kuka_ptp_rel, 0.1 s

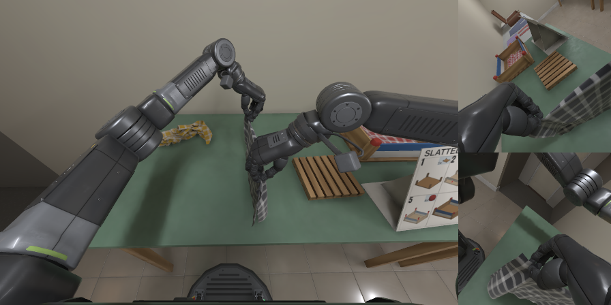R joints 103 53 -94 128 111 -55 -19, 309 -87 265, 0 0 -100, 2 100 0, 0, tips 17 46 121, 21 59 126, 4 56 125, -12 52 122, -28 53 109. L joints 83 0 -59 48 90 -80 -45, 559 -79 264, 0 -1 -100, -3 100 -1, 0, tips 12 -40 124, 22 -48 125, 3 -49 126, -13 -47 122, -28 -49 110. Torso joints 391. Base. Head 0 48. Camera 72 -2 622, 67 0 -74, 0 -100 0

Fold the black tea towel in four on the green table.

R: PTP_REL {A1 -0.56, A2 -1.29, A3 -0.57, A4 -0.23, A5 -1.39, A6 0.52, A7 1.01}
L: PTP_REL {A1 -1.09, A2 1.08, A3 0.24, A4 1.37, A5 -0.04, A6 0.39, A7 -0.16}
